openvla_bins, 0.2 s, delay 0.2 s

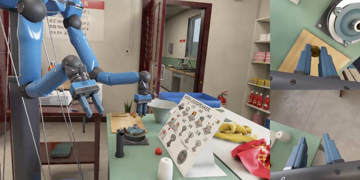R -143 77 740, 48 80 -37, -77 18 -61, 35. L 42 144 1254, -5 98 19, -84 6 -54, 19. Base. Camera 493, 5 -98 -18

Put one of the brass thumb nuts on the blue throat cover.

128 128 128 128 128 128 96 132 141 102 130 106 125 27 128 128 128
